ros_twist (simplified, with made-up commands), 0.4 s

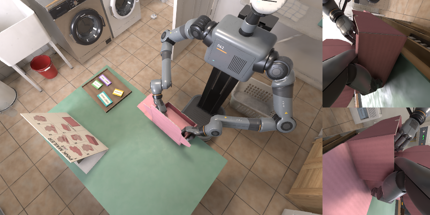R 502 -205 23, 64 -6 -77, 10 99 0, 0, tips 14 37 123, 24 51 125, 6 53 123, -13 53 121. L 520 35 32, 68 -4 -73, 8 100 1, 6, tips 18 -39 123, 25 -61 123, 6 -61 123, -14 -61 120. Base. Camera 834 98 1124, -33 -26 -91, -61 79 -1

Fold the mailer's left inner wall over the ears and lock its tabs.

right_twist: {linear: {x: -0.001, y: -0.002, z: -0.001}, angular: {x: 0.00, y: 0.00, z: 0.00}}
right_gripper: {position: 0.000}
right_thumb: {thumb_x: 0.000, thumb_y: 0.000, thumb_z: 0.000}
right_index: {index_x: 0.000, index_y: 0.003, index_z: 0.001}
right_middle: {middle_x: 0.000, middle_y: 0.000, middle_z: 0.000}
right_ring: {ring_x: 0.000, ring_y: 0.000, ring_z: 0.000}
left_twist: {linear: {x: -0.001, y: 0.001, z: -0.025}, angular: {x: 0.00, y: 0.00, z: 0.00}}
left_gripper: {position: 0.000}
left_thumb: {thumb_x: 0.003, thumb_y: 0.000, thumb_z: -0.001}
left_index: {index_x: 0.000, index_y: -0.003, index_z: 0.002}
left_middle: {middle_x: 0.000, middle_y: -0.004, middle_z: 0.003}
left_ring: {ring_x: 0.000, ring_y: 0.000, ring_z: 0.000}
cmd_vel: {linear: {x: 0.000, y: 0.000}, angular: {z: 0.000}}
